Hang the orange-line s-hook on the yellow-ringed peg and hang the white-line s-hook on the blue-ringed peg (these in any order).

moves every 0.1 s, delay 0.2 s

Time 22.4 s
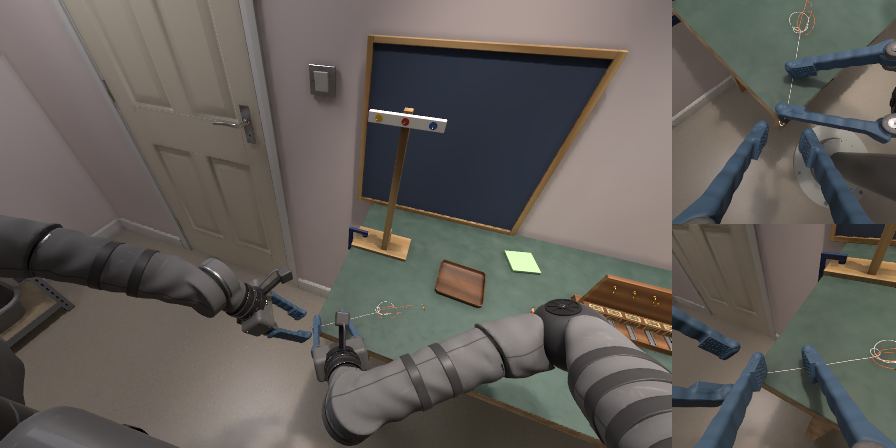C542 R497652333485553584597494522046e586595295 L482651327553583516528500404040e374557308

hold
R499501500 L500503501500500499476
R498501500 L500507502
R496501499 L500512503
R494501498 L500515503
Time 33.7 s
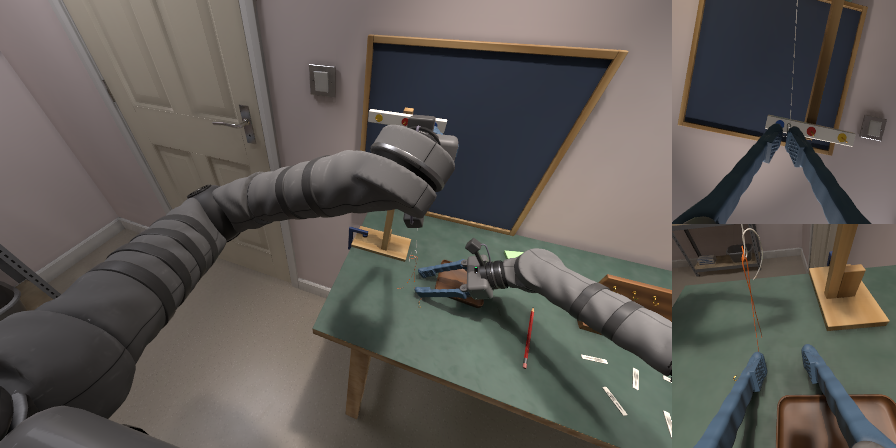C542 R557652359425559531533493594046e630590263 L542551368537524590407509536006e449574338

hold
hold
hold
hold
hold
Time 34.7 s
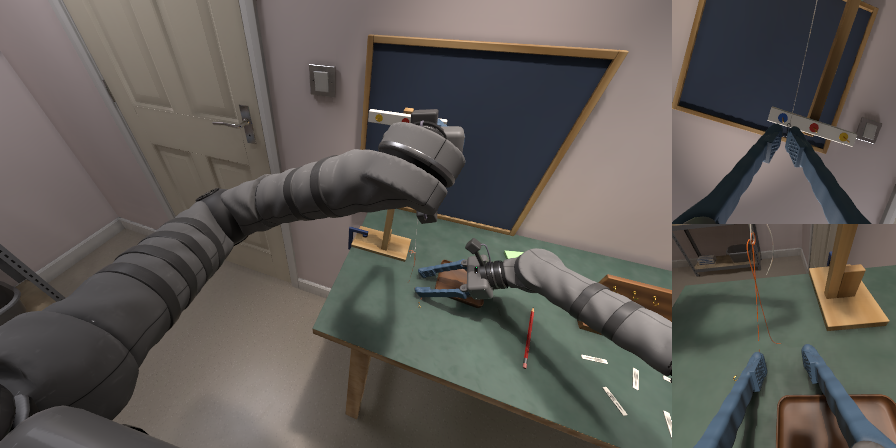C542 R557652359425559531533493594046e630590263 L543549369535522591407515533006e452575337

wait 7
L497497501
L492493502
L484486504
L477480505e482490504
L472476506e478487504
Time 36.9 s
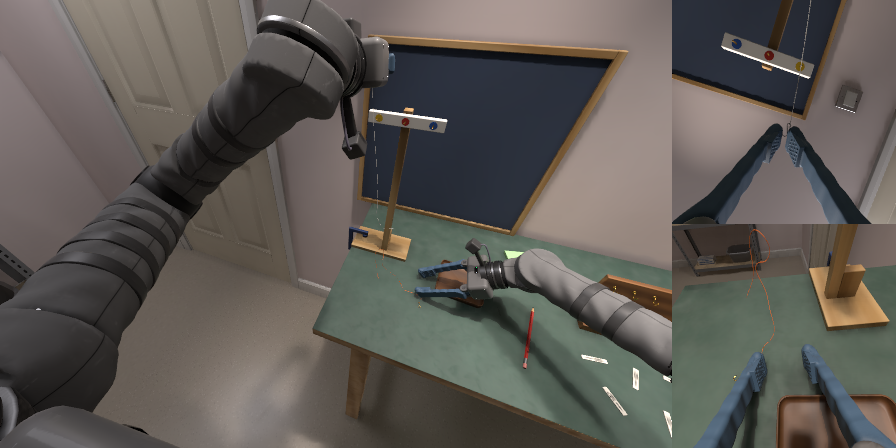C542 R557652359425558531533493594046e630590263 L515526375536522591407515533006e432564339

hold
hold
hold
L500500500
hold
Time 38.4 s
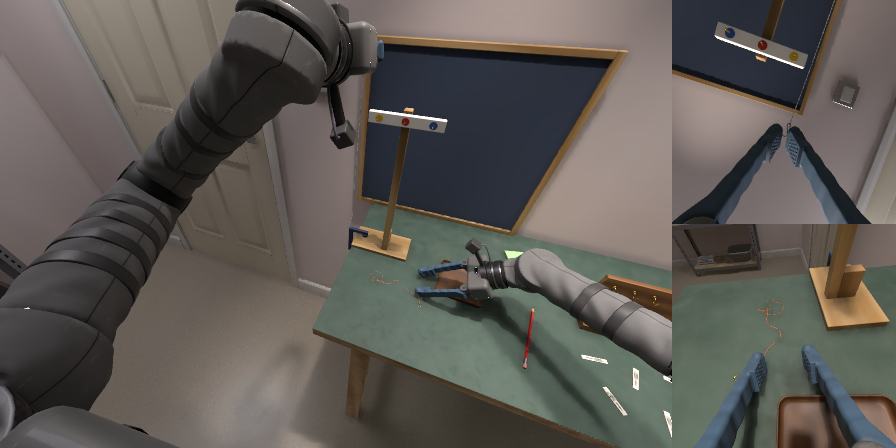C542 R557652359425559531533493594046e631590263 L513524376535522591407515533006e429562339

R497493489 L542534490500501500500
R496495485 L545536489
R495497481 L546537489500501500500
R495497480 L545536490e532516496
R495497480 L539532495
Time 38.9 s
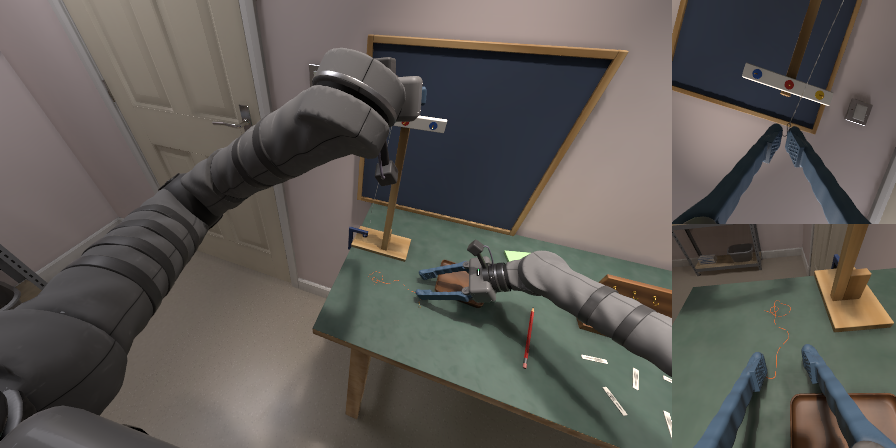C542 R556650355425559531533493594046e633589260 L530537372536522590407515534006e440569339

R495497481 L532526502500501500500
R496498485 L522518509
R497499489 L514511514
R498500494 L509506515
L506503513
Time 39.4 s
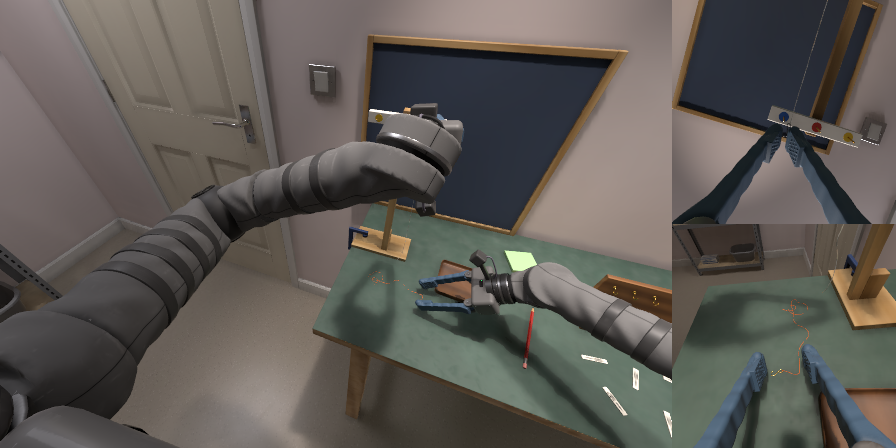C542 R554649347425559531533493594046e637587254 L544549372537522590407515534006e451574338

L504502510
R500500499 L503501508
L503501508e497495501
L503502508
L502502507
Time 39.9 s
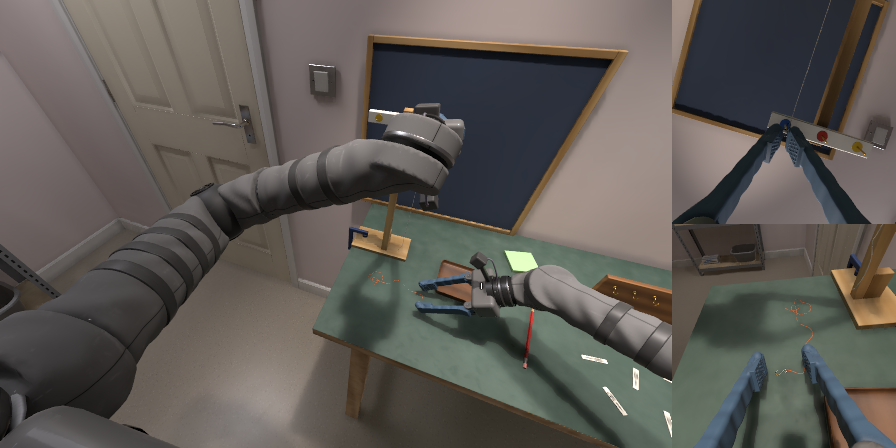C542 R554649346425559531533493594046e637587253 L547550377537522590407515534006e450573338

L502502505
L501502503
hold
hold
L500501500
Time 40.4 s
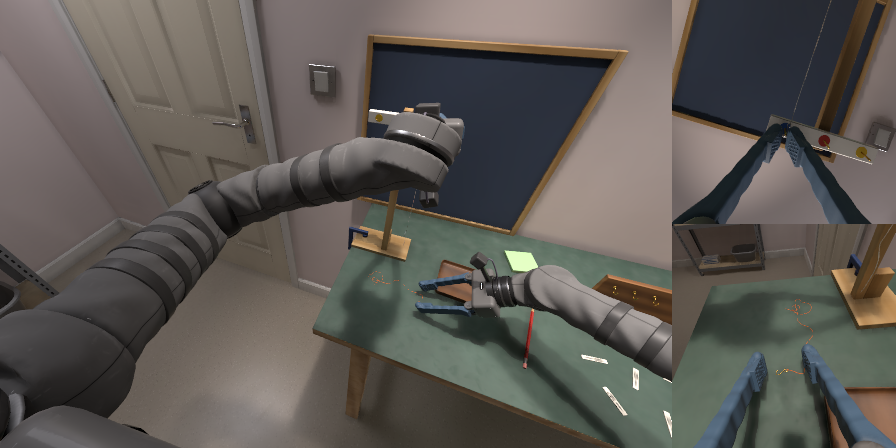C542 R554649346425559531533493594046e637587253 L548551380537522590407515535006e450572338

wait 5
L500500500500500500516
hold
hold
hold
hold
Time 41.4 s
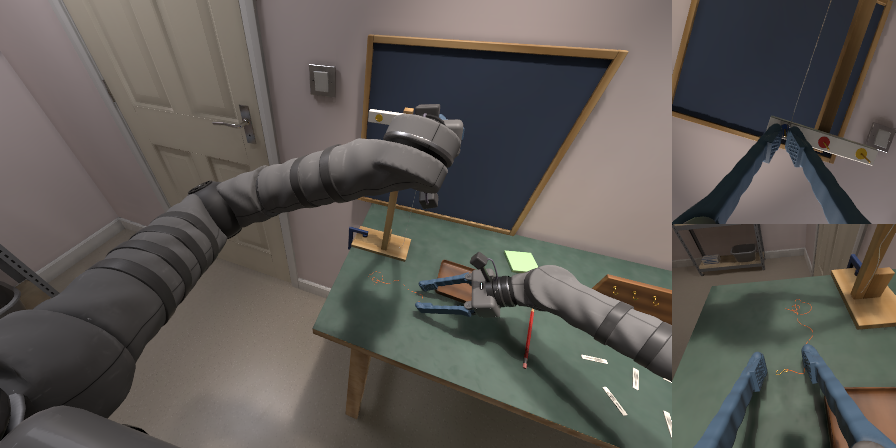C542 R554649346425559531533493594046e637587253 L548551380537522590407515535006e450572338

hold
hold
L499499498
L498499495
L496498491
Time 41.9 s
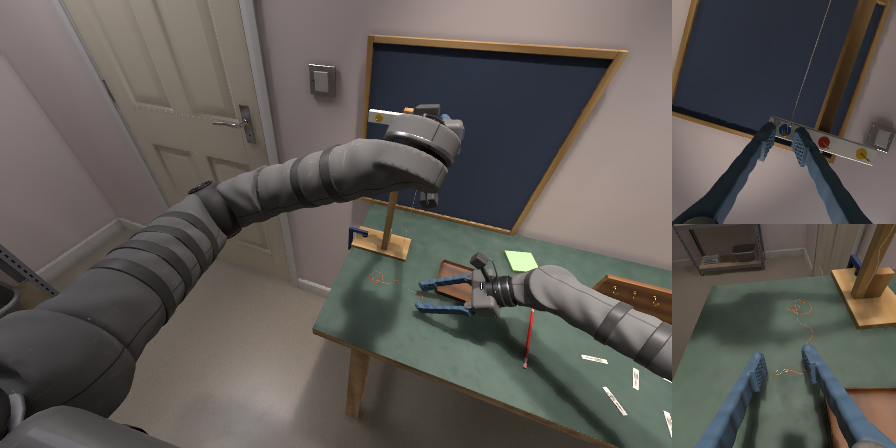C542 R554649346425559531533493594046e637587253 L548551380537522590407515535022e450572338

L495498487500500500518
L492498480e502505499
L490499473e504508498
L488500468e506512496
L488500468e509515495
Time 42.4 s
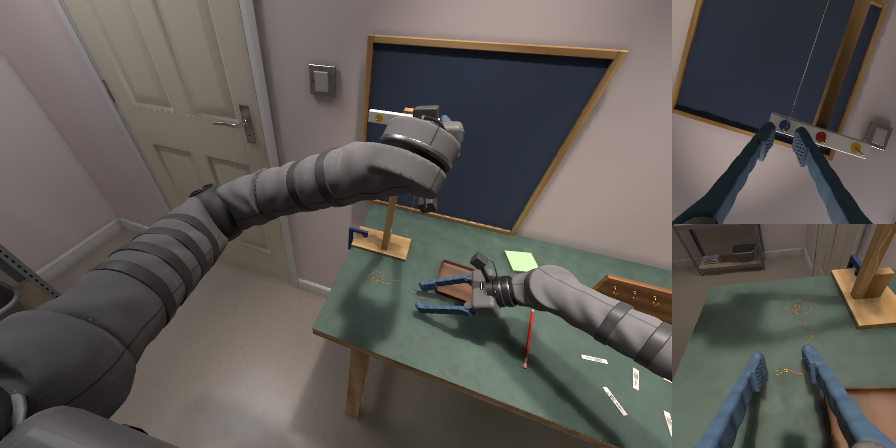C542 R554649346425559531533493594046e637587253 L546551375538522590408515535031e450574338

L490500474e509513495
L494501482
L497500491
hold
hold
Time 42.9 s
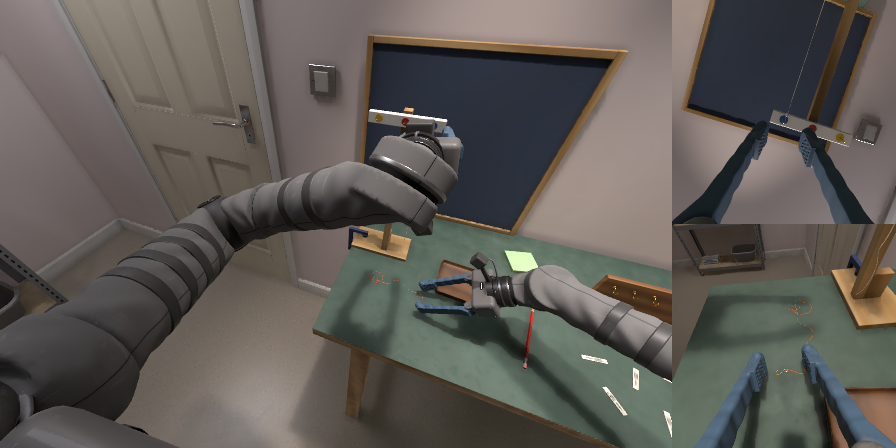C542 R554649346425559531533493594046e637587253 L541551363538522590408515535040e452579336

hold
L500510497500501505500
R500500501 L501521494501502510500
R501500503 L502538488501504518500e495507498
R502501507 L502551483502507525500e495509498
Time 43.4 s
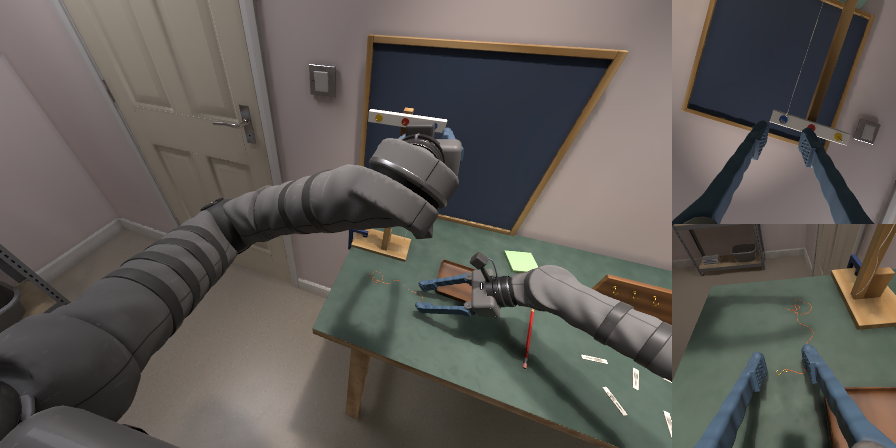C542 R554649346425559531533493594046e637587253 L541551362537523590407514535040e453580336

R503502512 L501559479502509531500e495510497
R504503516 L500562476503511534500e497510497
R505504519 L500561474503512535500e499508497
R504504518 L500560473503513535500e501506498
R503504514 L500558472503515536500
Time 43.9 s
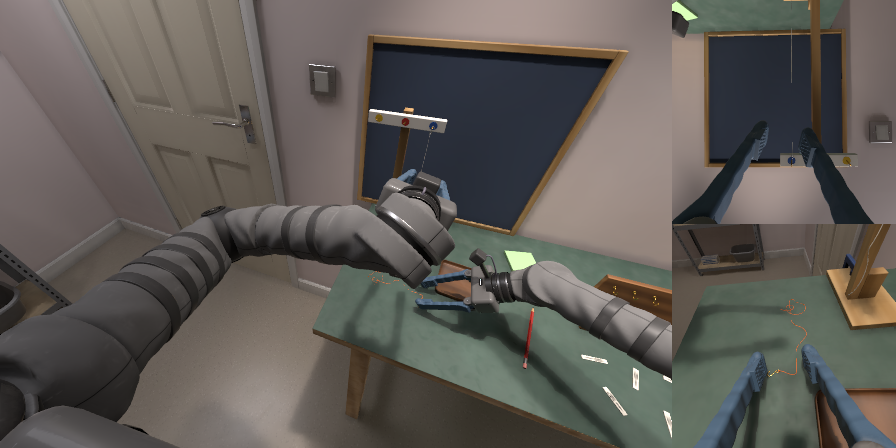C542 R555649349425559531533493594046e636588256 L542572354536533587413479544040e451584335

R501505509 L500555471504517536500
R500505505 L500552470504518536500
R499505502 L499549470504519535500e508497500
L499547470504520535500
R500502500 L499544471504522535500
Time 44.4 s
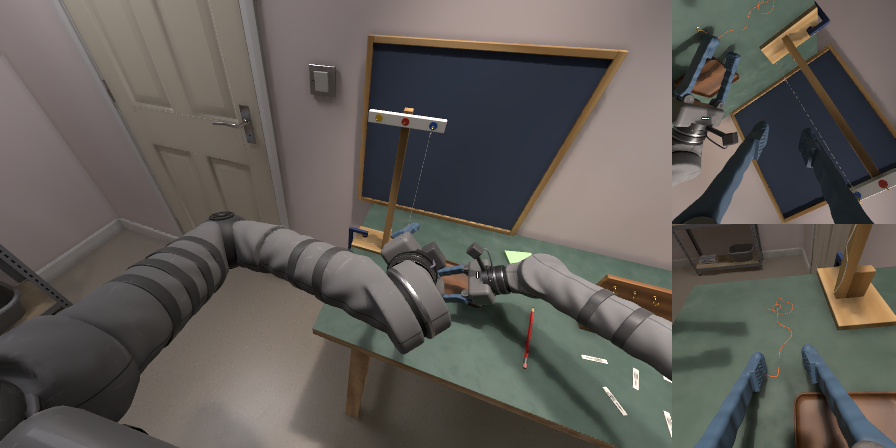C542 R556651355425559530533493594046e633590260 L542597342534547582449436558040e452586334

R500502499 L499542471504523535500
R499502497 L499539472505524534500
R498501493 L499537472505524533500
R496501488 L499535472505525533500
R495501482500501500500 L499533473505525532500
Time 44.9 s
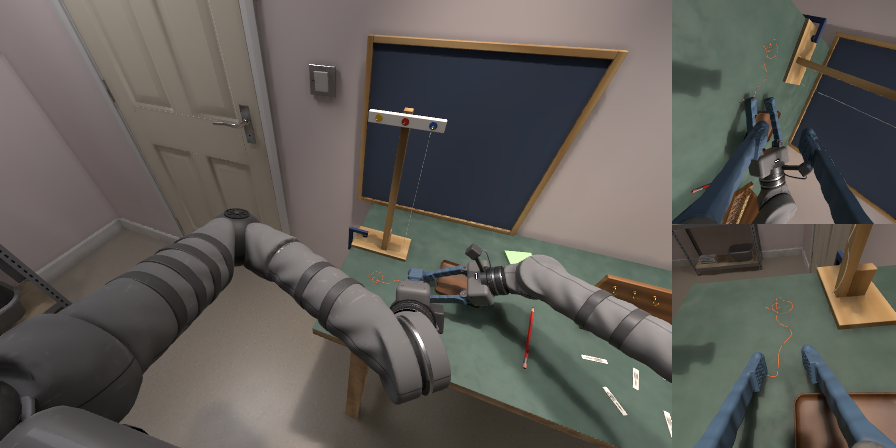C542 R556652355425559531533493594046e632590260 L541617329532558575509420559040e457584334

R494501477500502500500 L499531474505526531500
R493501473500503500500 L499530474505526530500
R492501471500503500500 L499529475504527530500
R492501470500503500500 L500527476504528530500
R492501470500503500500 L500525477505528529500
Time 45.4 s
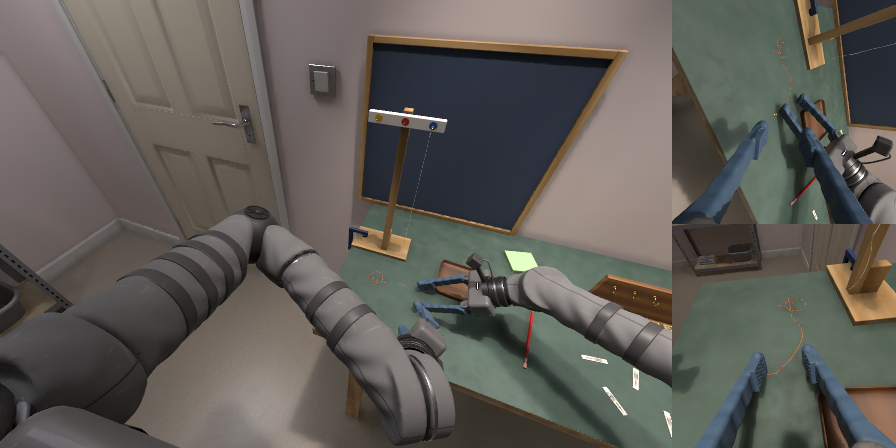C542 R554652347426559532535493593046e636589254 L541631317529567568565433537040e465582333

R492501469500503500500 L500524477505529529500
R492501469500504500500e511490482 L499524478505530529500
R492501469500504500500 L500523479504530528500
R492501469500503500500 L500522480504529526500
R492501469500503500500 L500517484503524521500
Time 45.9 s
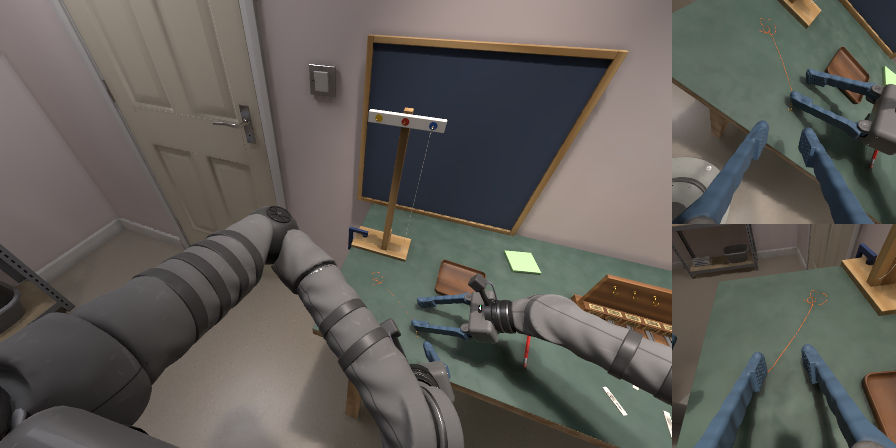C542 R550652335428559537540493591045e641586245 L541643307526574562595469497040e473580331

R492501471500503500500 L500512488502518516500
R493501475 L500507493501510509500
R494501482500502501500 L500503496500505504500
R497501489 L500501499
hold
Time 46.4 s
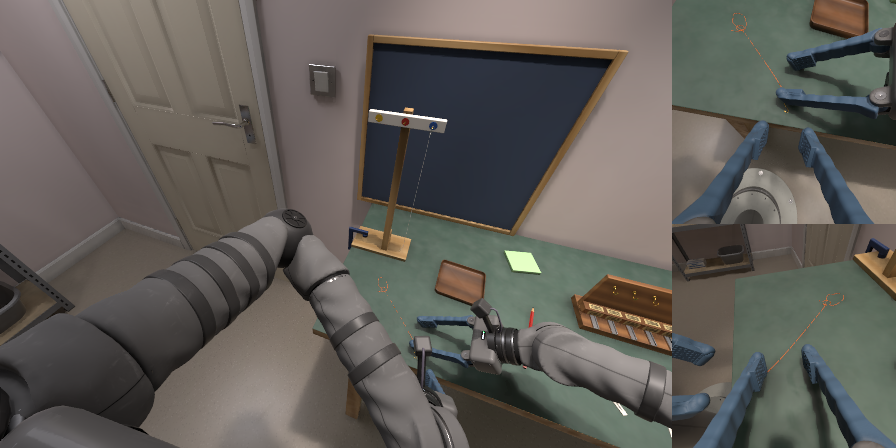C542 R547652322430559540545493589046e645582238 L541650301523578558594499465040e479579329

hold
hold
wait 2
R499501499 L500503500500500500476
R499501497 L500507500499500501500
R498501495 L500513501498500501500
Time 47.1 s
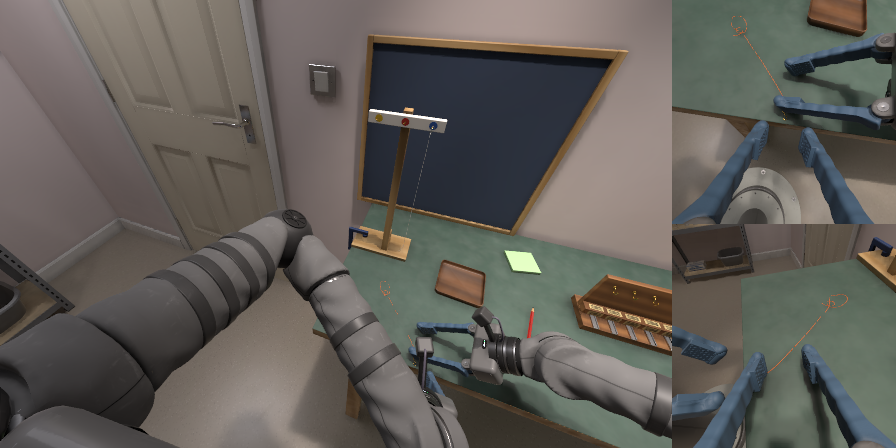C542 R547652320430558541546493588046e645582236 L541650300523579557593500463040e479580329

R498501494 L500516501497500501500
R497501493 L500516502497500501500e490513499
R497501493 L501513504497500501500
R497501493 L502509505497500501500
R498501493 L502506504497500501500
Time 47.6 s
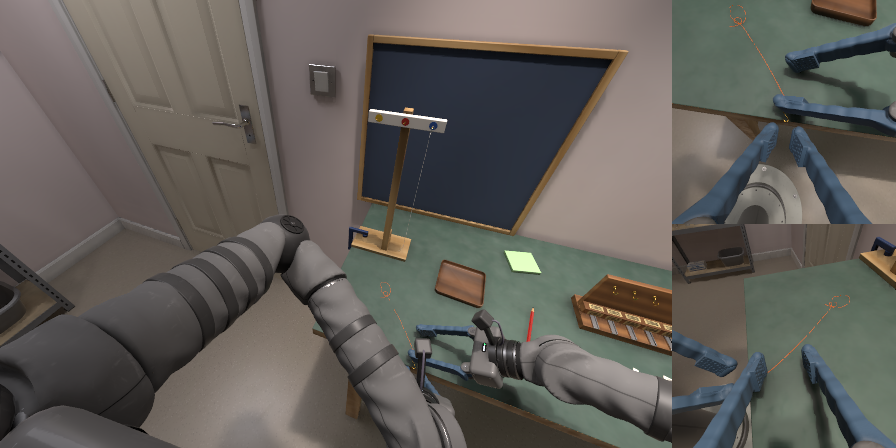C542 R546652318430558541546493588046e645582235 L541655301522581555593500463016e477583329

R498501493
R498501494
hold
hold
hold
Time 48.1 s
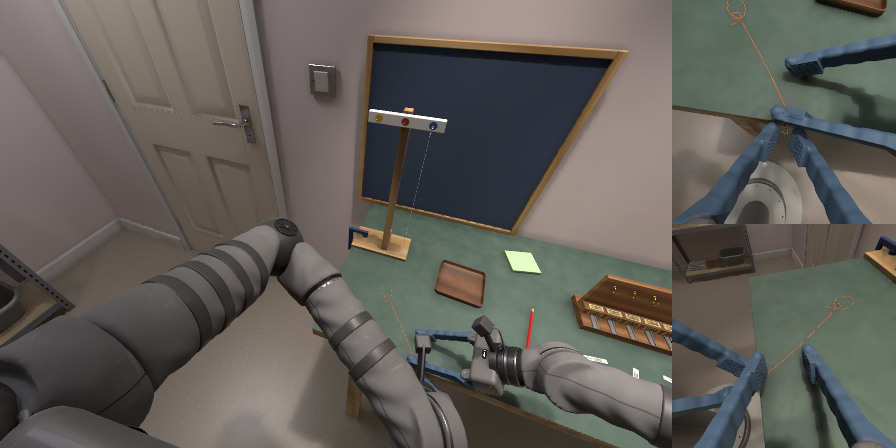C542 R545652315430558541546493588046e646582234 L542658302520583552593500464016e475585329

L499500501
L498500502
L498500502
hold
hold
L500500500500500500491
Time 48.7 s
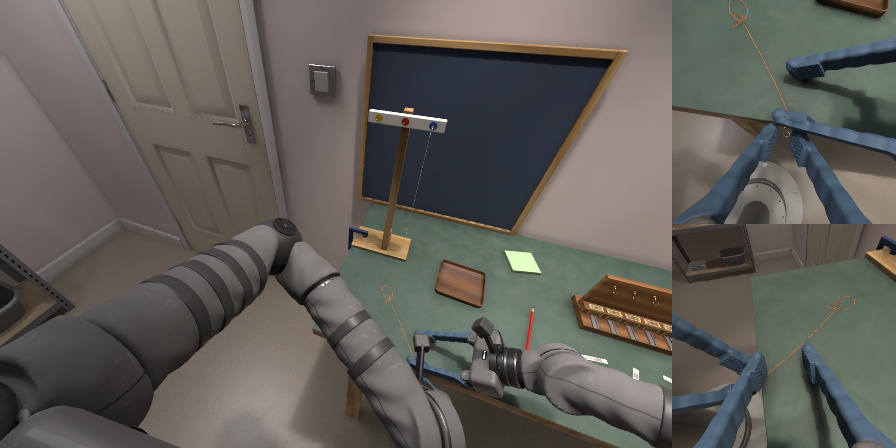C542 R545652315430558541546493588046e646582234 L541658303520583552593500463016e474584329

hold
hold
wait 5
R500499500
R502498500
R509495498500501499500 L500496500
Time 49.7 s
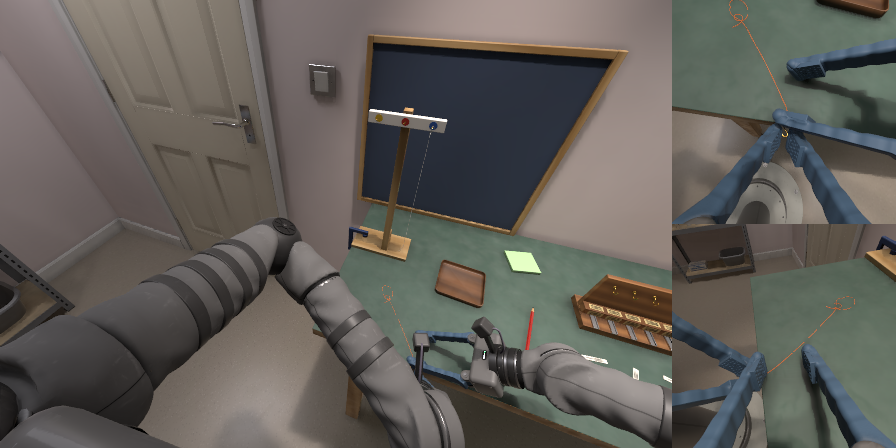C542 R545652315430558541546493588046e646582234 L541658303520583552593500463007e474584329

R518492495500502499500 L499489500
R531489489500504500500 L499478500500498498500
R541489485500505500500 L499468501500494495500
R547490483500506500500 L498457506500486489500
R546491483500506500500 L497448513500478482500
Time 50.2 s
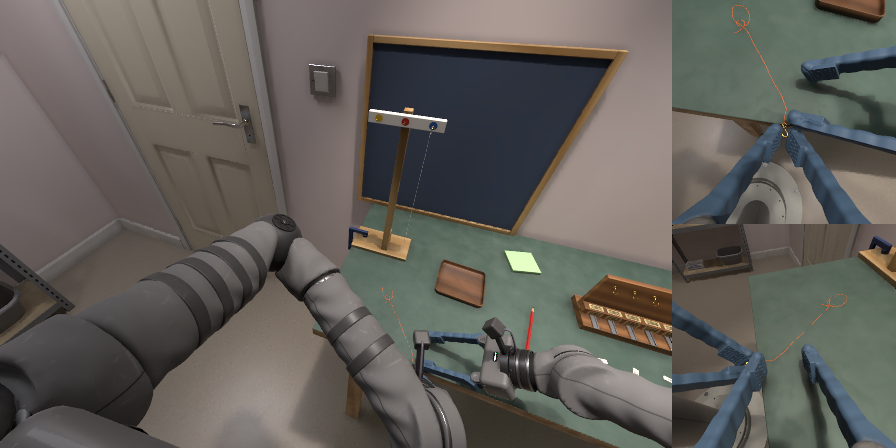C542 R550650313431559543548493587046e648578229 L541654303521583552593499464007e474582330

R537493486 L496443519500472476500
R526495490500503500500 L495441523500469473500e495459510
R514497495 L494441527500467471500e491457510
L493442531500467469500
L493443533499469468500
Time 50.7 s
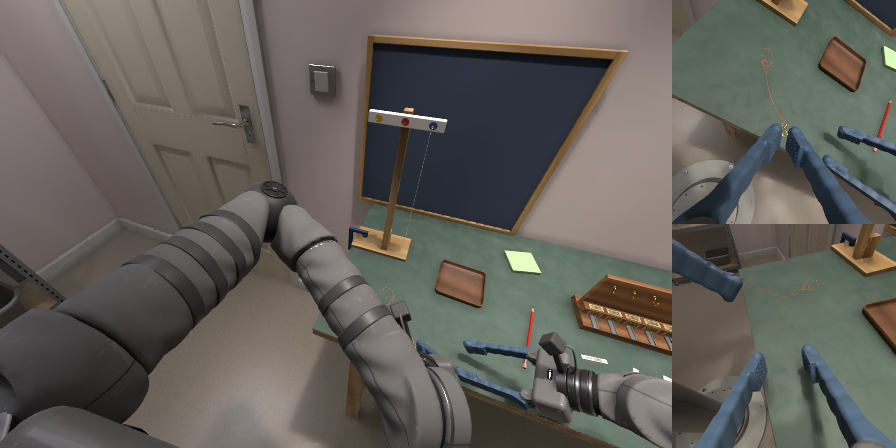C542 R568646306435559548554493584046e651569213 L539632308525577559596473495007e473568335

L492444535499470467500
L492445538498472467500e470466507
L492447540498473467500e465475506
L492449543498475467500e461484505
L492450543498476466500e460489504
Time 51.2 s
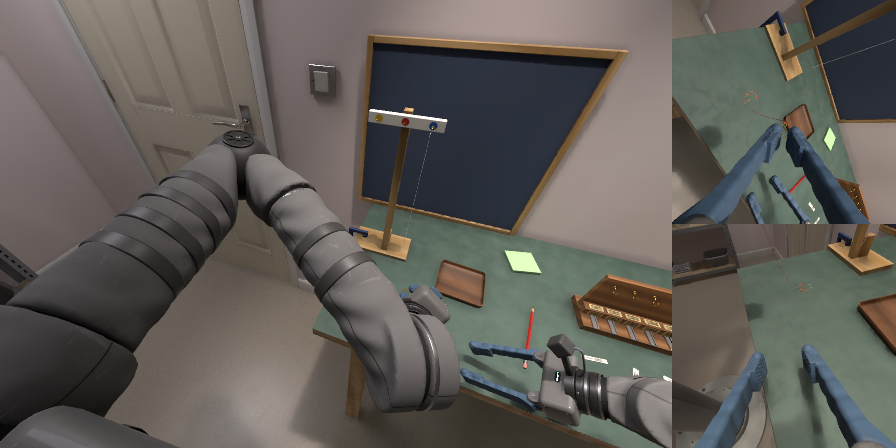C542 R569646306435559548555493583046e651568212 L536607323529565570565432535007e463549339

L490451542497477465500e459493503
L488450542497478464500e459497501
L486449541497479462500
L485450540497479460500
L483450541496480459500
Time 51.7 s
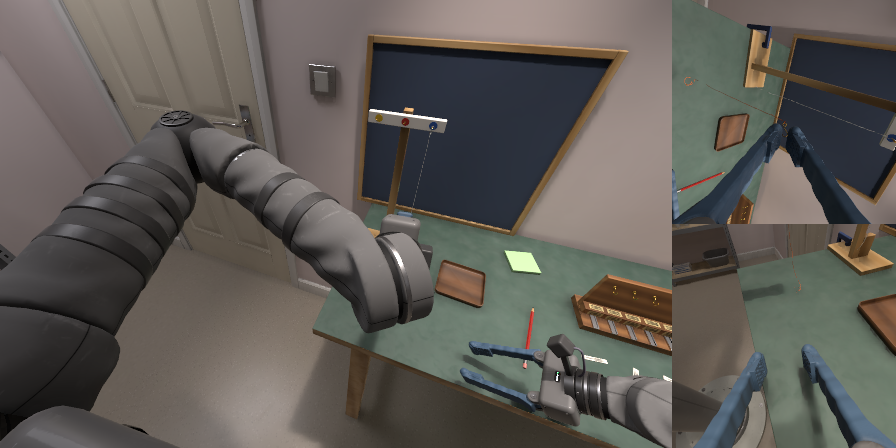C542 R569646306435559548555493583046e651568212 L532585341532552579507416553007e445545340

L483451542496481458500
L482453543496483457500
L482456545496485457500
L482459545496486458500
L483464544496488460500
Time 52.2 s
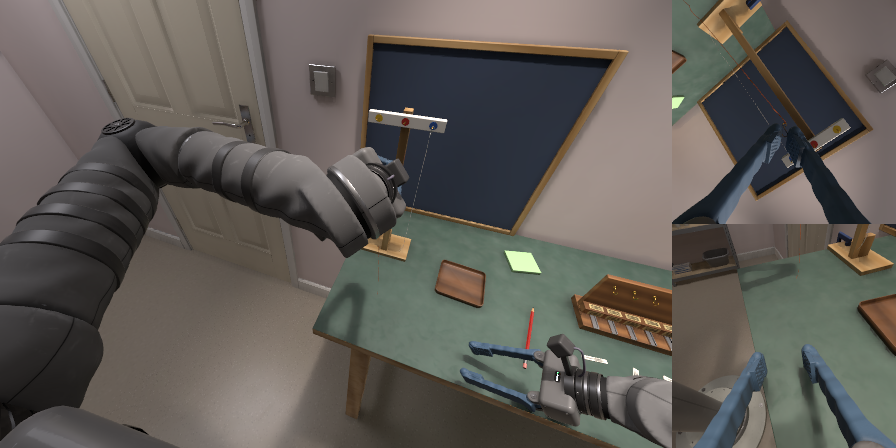C542 R569646306435559548555493583046e651568212 L525563359535537586442436551007e428548339

L487473536497491468500
L490482526498494477500
L495490514500497487500e491504497
Le495500498
hold
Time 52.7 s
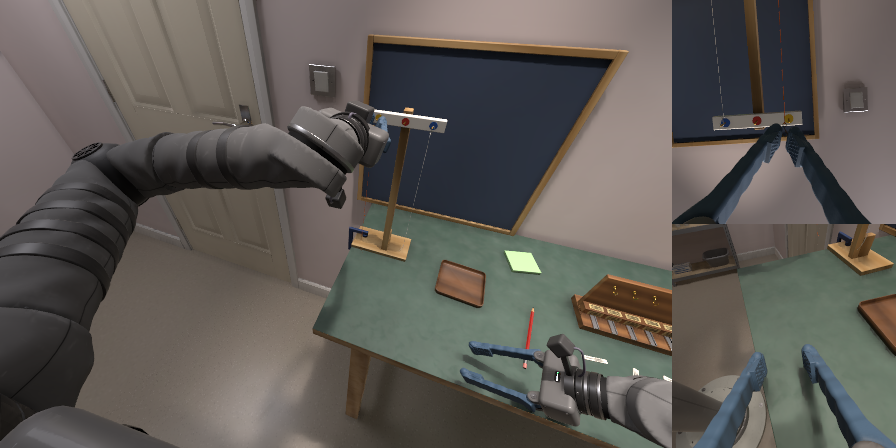C542 R569646306435559548555493583046e651568212 L519549376536523590411480540007e417555336

hold
hold
hold
hold
hold
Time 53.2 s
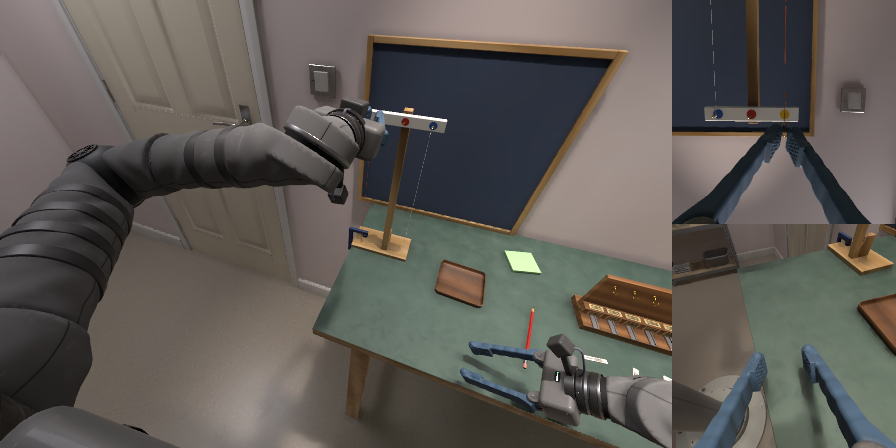C542 R569646306435559548555493583046e651568212 L518548378536521591409485539007e415555336

hold
L502501504
L504503509
L506505515
L507506519500499500500
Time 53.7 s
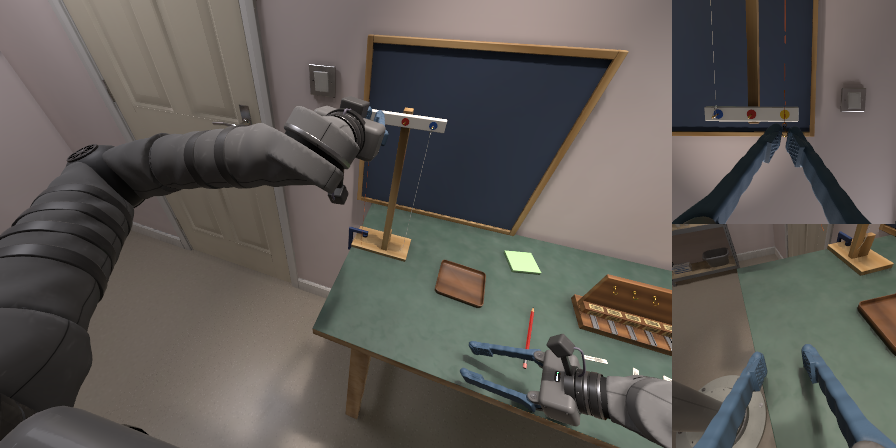C542 R569646306435559548555493583046e651568212 L518548378536521591409484539007e416555336

L506505518
L505504516
L504502512
L504502509
L504502507
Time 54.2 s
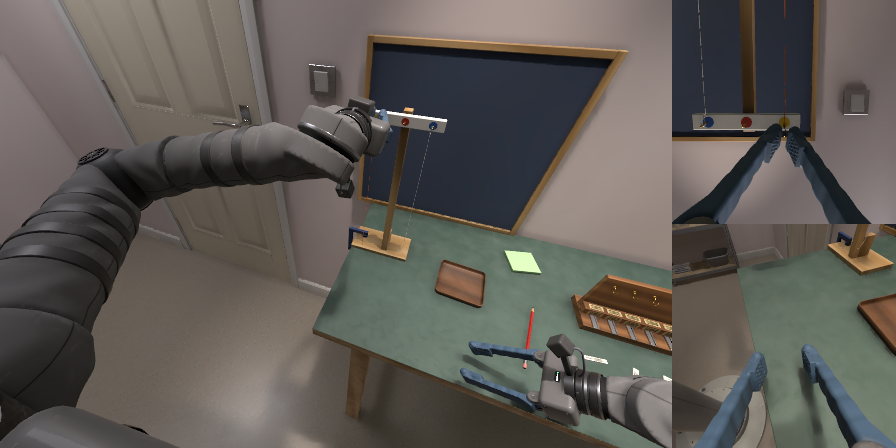C542 R569646306435559548555493583046e651568212 L521550385535521591409484538007e418557337

L503502507
L503502506
L502502506
L501502504
hold
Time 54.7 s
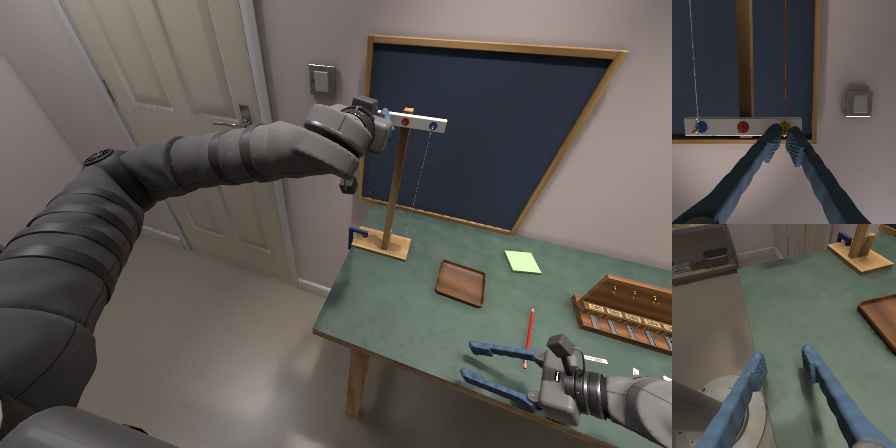C542 R569646306435559548555493583046e651568212 L522551389535521591409484538007e419557337

hold
hold
hold
hold
L500500500500500500515
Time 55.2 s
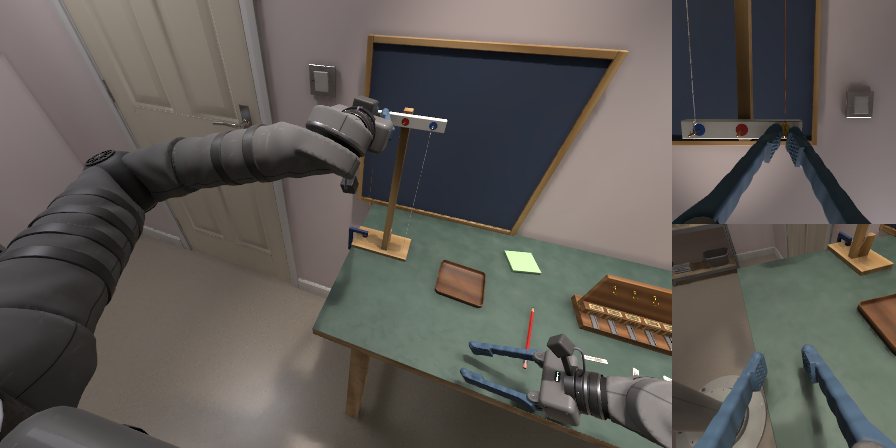C542 R569646306435559548555493583046e651568212 L523551390535521591409484538007e419558337

hold
hold
hold
hold
L500500499
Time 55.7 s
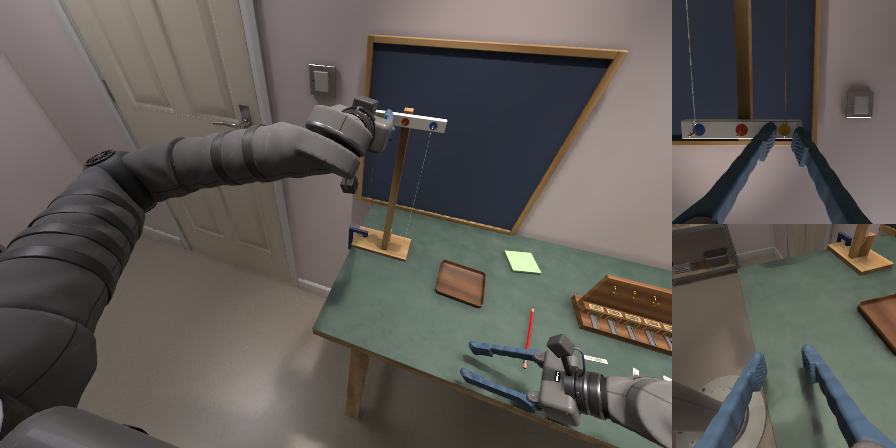C542 R569646306435559548555493583046e651568212 L523551390535521591409484538022e419558337

L499500497
L498499494
L496498490500500500518
L493498484e495497499
L491498477e493497498
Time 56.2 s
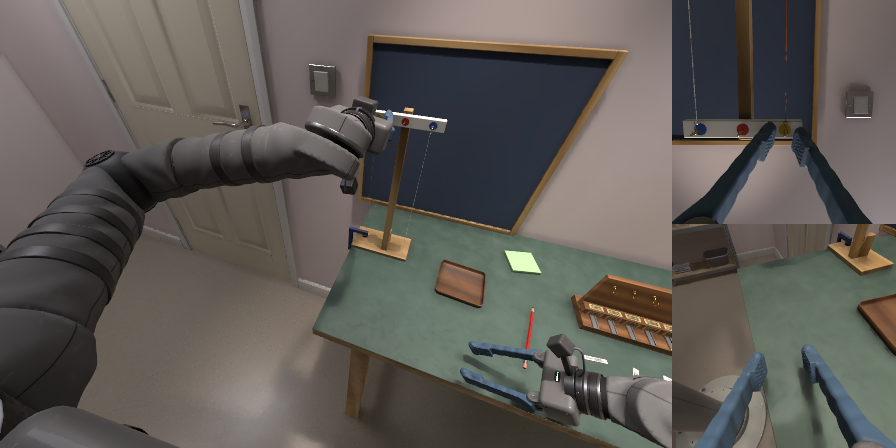C542 R569646306435559548555493583046e651568212 L522551389535521591409484539022e418558337

L488499471e492497498
L487500467
L488500470
L491500477
L494500487
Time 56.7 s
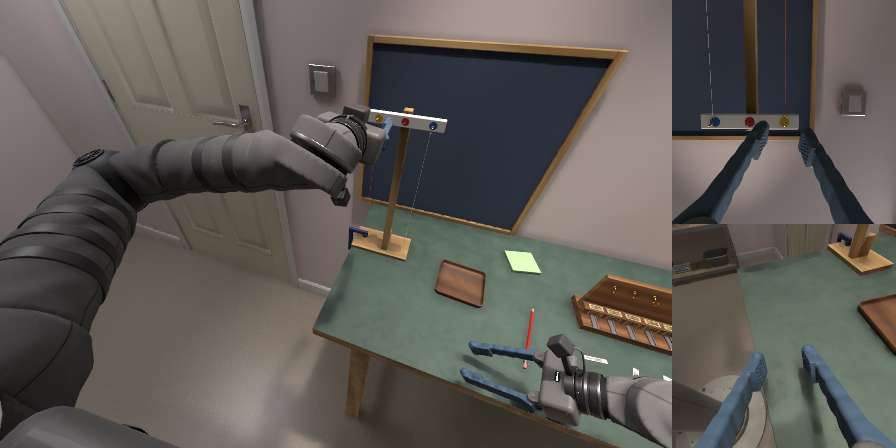C542 R569646306435559548555493583046e651568212 L518551379535520591409484539040e416557336

L497500494
hold
hold
hold
hold
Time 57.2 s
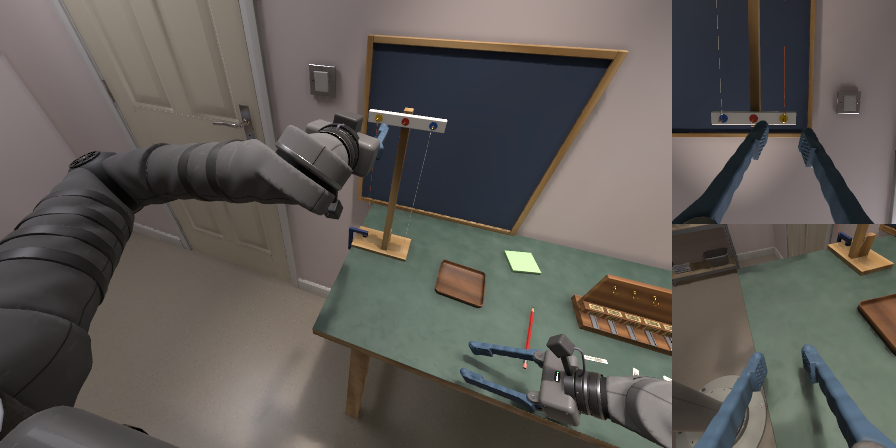C542 R569646306435559548555493583046e651568212 L516551372535521591409484539040e415557336

hold
hold
hold
hold
hold
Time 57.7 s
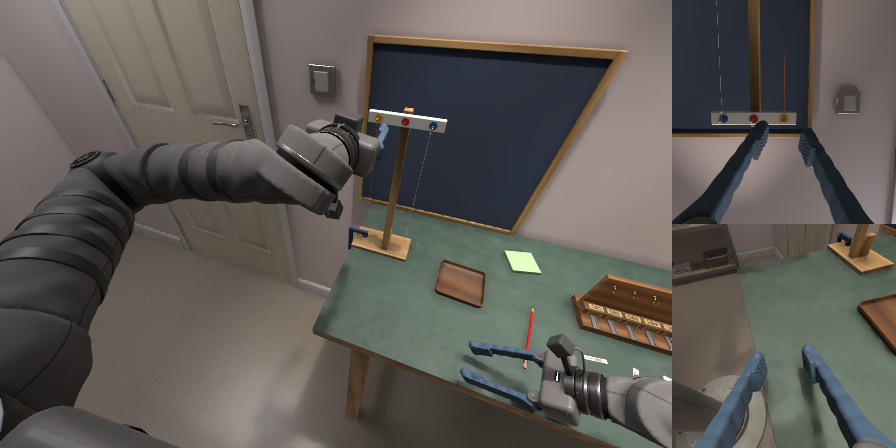C542 R569646306435559548555493583046e651568212 L516551372535521591409484539040e415557336

hold
hold
hold
hold
hold
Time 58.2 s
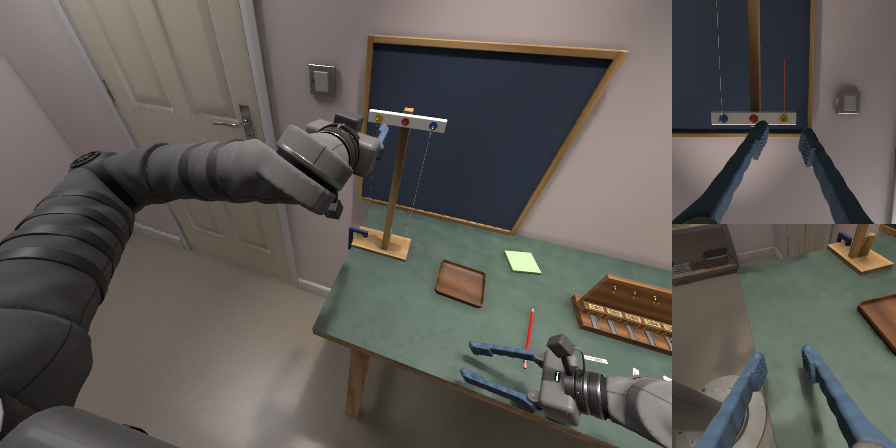C542 R569646306435559548555493583046e651568212 L516551372535521591409484539040e415557336

hold
hold
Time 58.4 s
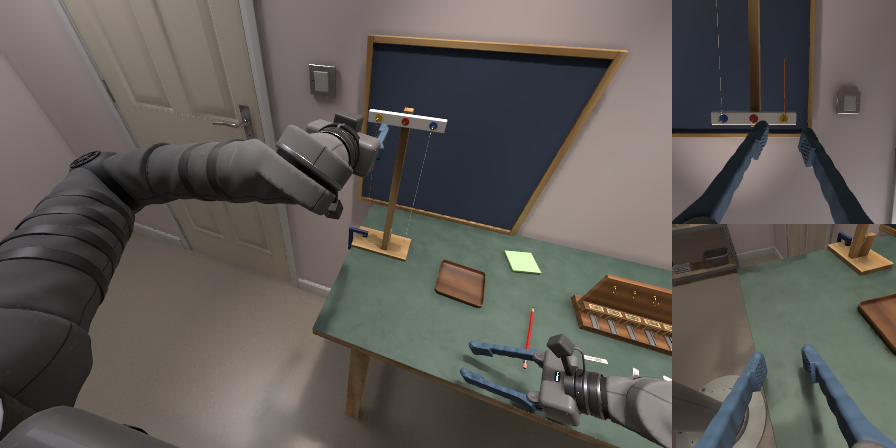C542 R569646306435559548555493583046e651568212 L516551372535521591409484539040e415557336

hold
hold
hold
hold
hold
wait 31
done
